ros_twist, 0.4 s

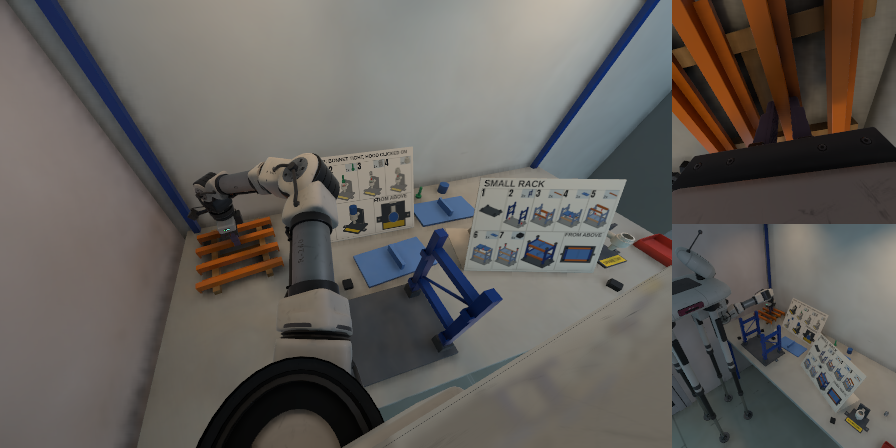R 842 93 46, 0 0 -100, 100 0 0, 17. Base. Head -23 46. Camera 245 -31 642, 64 -27 -72, -39 -92 0

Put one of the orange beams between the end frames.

twist: {linear: {x: -0.064, y: -0.045, z: 0.118}, angular: {x: 0.05, y: 0.00, z: -0.78}}
gripper: {position: 0.000}
cmd_vel: {linear: {x: 0.000, y: 0.000}, angular: {z: 0.000}}
head: {pan: 0.00, tilt: 0.00}
